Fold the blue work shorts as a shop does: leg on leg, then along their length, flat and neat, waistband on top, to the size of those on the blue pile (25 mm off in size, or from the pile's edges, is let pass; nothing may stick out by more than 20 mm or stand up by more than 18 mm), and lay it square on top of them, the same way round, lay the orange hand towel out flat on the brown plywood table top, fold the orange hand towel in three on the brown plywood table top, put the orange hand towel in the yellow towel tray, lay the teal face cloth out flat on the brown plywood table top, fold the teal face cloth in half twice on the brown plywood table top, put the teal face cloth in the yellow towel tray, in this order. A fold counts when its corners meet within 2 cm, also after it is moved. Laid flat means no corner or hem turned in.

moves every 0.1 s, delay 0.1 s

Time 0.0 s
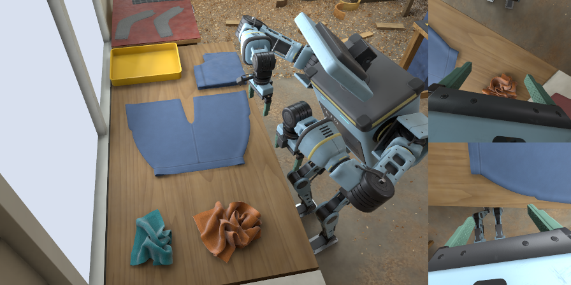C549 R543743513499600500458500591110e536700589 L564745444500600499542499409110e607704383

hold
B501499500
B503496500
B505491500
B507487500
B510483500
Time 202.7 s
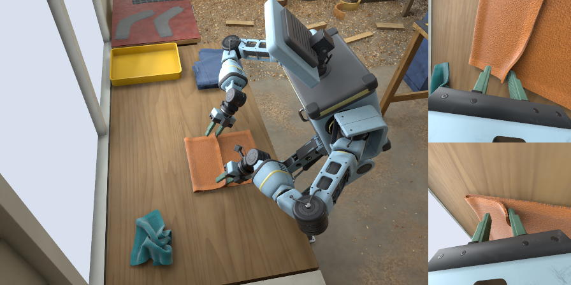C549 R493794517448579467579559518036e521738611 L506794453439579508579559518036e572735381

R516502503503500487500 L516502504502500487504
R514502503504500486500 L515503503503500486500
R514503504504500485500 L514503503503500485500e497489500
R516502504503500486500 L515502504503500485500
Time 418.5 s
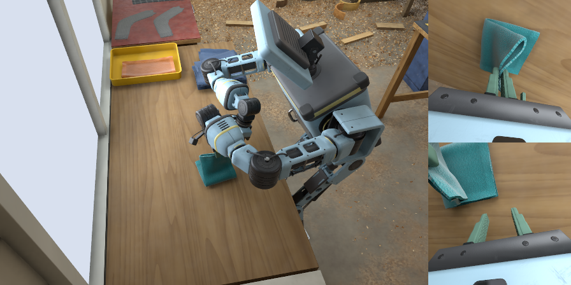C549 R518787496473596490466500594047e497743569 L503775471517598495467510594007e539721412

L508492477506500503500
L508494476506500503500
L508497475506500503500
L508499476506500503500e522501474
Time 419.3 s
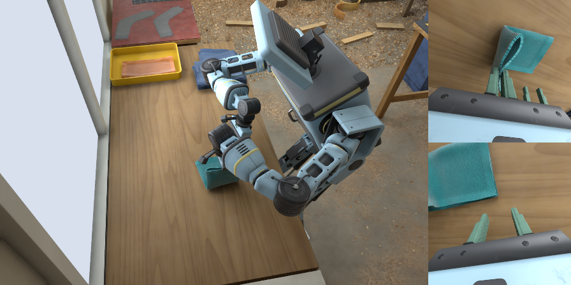C549 R518787497473596490466500594047e497743569 L510772450508599512467492594007e558722388

L507510478505500503500
L507513479505500503500
L507514479505499503500
L507516480505499502500
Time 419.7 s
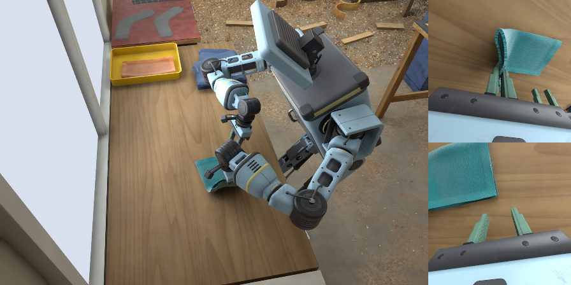C549 R518787497473596490466500594047e497743569 L513776441503598519467483593007e569726379

L506517482505500502500
L505519483505500503500
L505519484505500504500
L504516488504499503500
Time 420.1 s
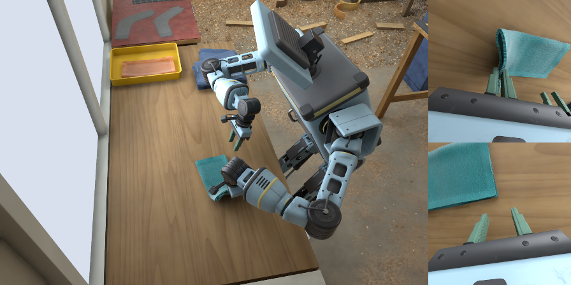C549 R518787497473596490466500594047e497743569 L516784433500596527468474591007e579731374

L503512492503499502500
L501506496
hold
hold
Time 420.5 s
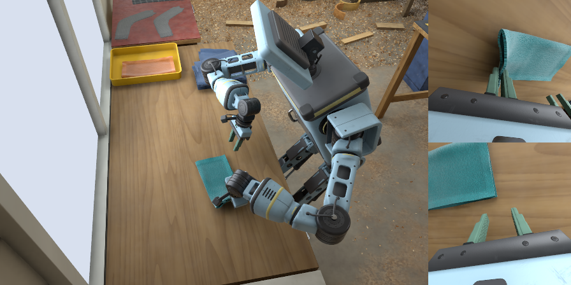C549 R518787496473596491466500594047e497743569 L517789429496595531468469589007e585733372

hold
L500500500
hold
L500502499501500501500
L501505498
L502508496502500501500
L502510496502500502500
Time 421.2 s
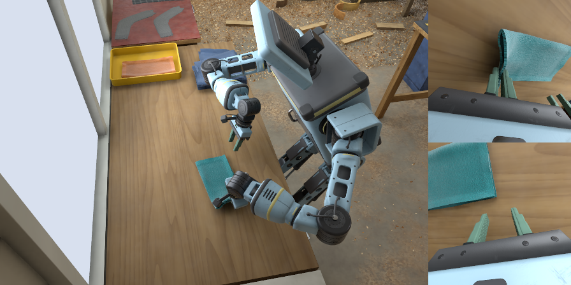C549 R518787496473596491466500594047e497743569 L517790428495595532468468589007e586734371

L502511496502500502500
L501511497501500502500e506500498
L500509498501499502500
L500506499
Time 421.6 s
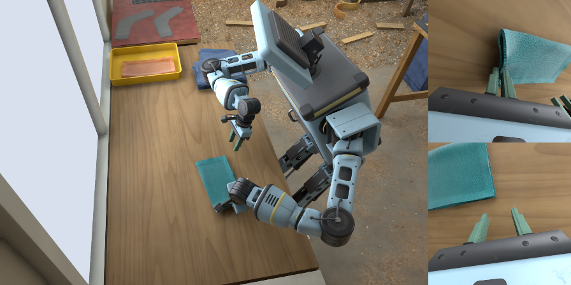C549 R518787496473596491466500594047e497743569 L518795427493594535469465588007e589735371

L501504499
hold
L500500500
hold
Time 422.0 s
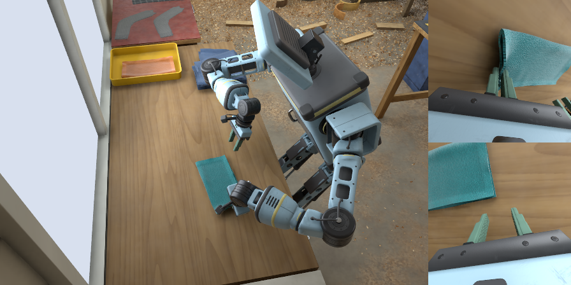C549 R518787496473596491466500594047e497743569 L518797426492593535469464588007e590735370

L500500500499500500506
L500501498496500499500
L501502497492500498514
L501501496490500497500
L502500495490500496506
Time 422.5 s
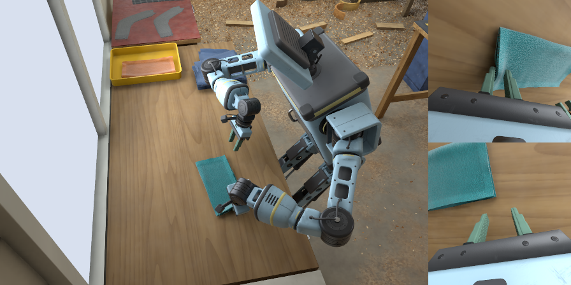C549 R518787496473596491466500594047e497743569 L518797426493595529468470590022e588735371

L503500492489500496500
L504501490489500496500
L504501489490500496500
L504500488491500497504
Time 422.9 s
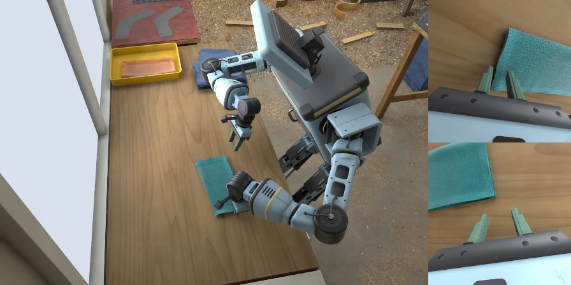C549 R518787496473596491466500594047e497743569 L520797422498599514467487593028e584733372

L504499487492500497500
L504497488494500497504
L503494489497500498500
L502490490499500498506
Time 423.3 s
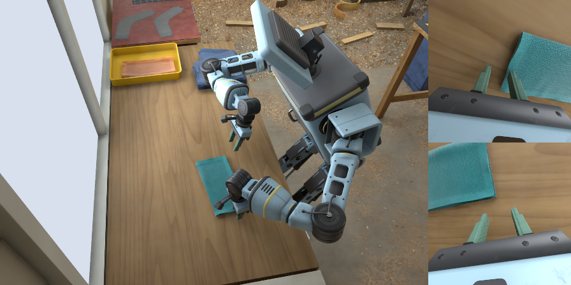C549 R518787496473596491466500594047e497743569 L521797417503600502466499594036e582732373

L500482495501500497500
L498478499502500496500
L498485501
hold
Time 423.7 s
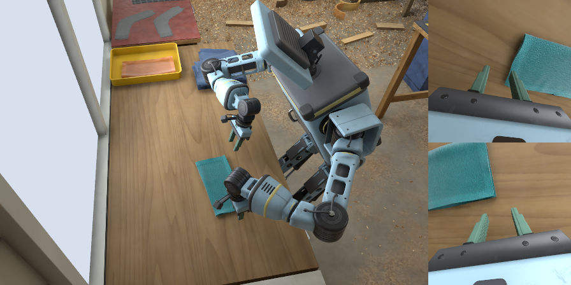C549 R518787496473596491466500594047e497743569 L521790414507600503466500594042e582730372

L500500500
hold
L499499501
L497496505500500499500
L494493510
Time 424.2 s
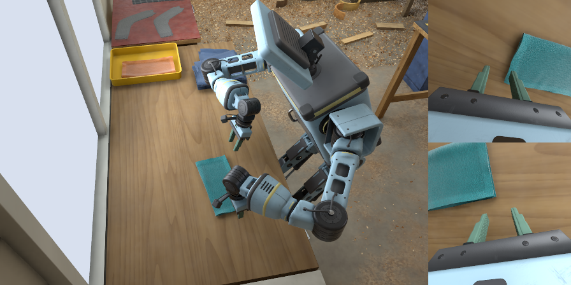C549 R518787496473596491466500594047e497743569 L521788415508600503466500594042e582729373

L491490515501500498500e484495507
L488489520501500497503e477493511
L486490522501500497500
L486492522501500497500
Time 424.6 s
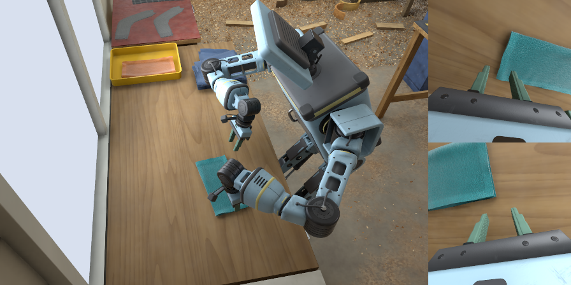C549 R518787496473596491466500594047e497743569 L517784421511599504466500594044e575727376

L485494522501500497500
L486495522501500497500
L488497517
L491499512
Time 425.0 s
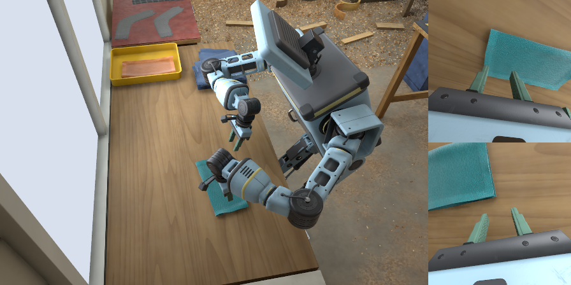C549 R518787496473596491466500594047e497743569 L511782430516599505466500594045e564727382

L496500506
L499500502
hold
hold
R499500499 L496500506500500499500
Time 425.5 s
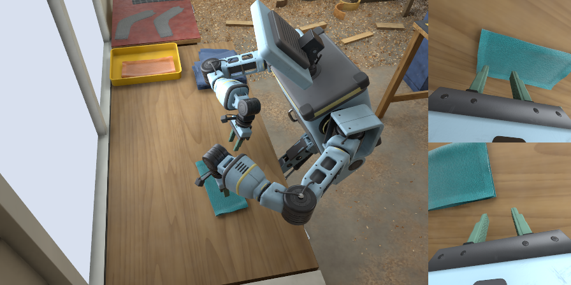C549 R518787496473596491466500594047e497743569 L509781434516599505466500594045e561727385

R497500498499500500500 L491500514
R495500497499500499500 L486501523500500499500
R494500497499501498500 L483501528499500499500
R493500496499500498500 L482502531499500499500
